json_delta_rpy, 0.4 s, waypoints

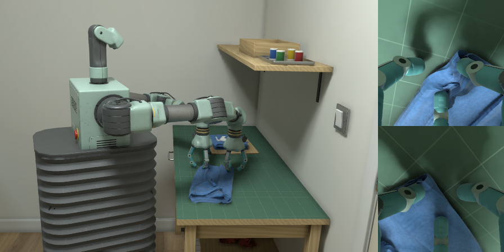R 613 -3 22, 0 0 -100, -4 -100 0, 41, tips 0 -29 147, 25 14 146, -24 14 146. L 493 76 22, 0 0 -100, 89 46 0, 41, tips 0 28 147, 25 -14 147, -25 -14 146. Base. Camera -218 -1377 672, 39 88 -28, 92 -40 3

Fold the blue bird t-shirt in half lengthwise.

{"right": {"position": {"x": 0.2, "y": -0.4, "z": -3.0}, "thumb": {"thumb_x": 0.0, "thumb_y": 0.1, "thumb_z": -0.6}, "index": {"index_x": -0.4, "index_y": 0.4, "index_z": 0.1}, "middle": {"middle_x": 0.0, "middle_y": 0.6, "middle_z": 0.2}}, "left": {"position": {"x": -0.2, "y": -0.2, "z": -4.4}, "thumb": {"thumb_x": 0.0, "thumb_y": -0.1, "thumb_z": 0.0}, "index": {"index_x": 0.2, "index_y": 0.0, "index_z": -0.1}, "middle": {"middle_x": -0.2, "middle_y": -0.1, "middle_z": 0.0}}}
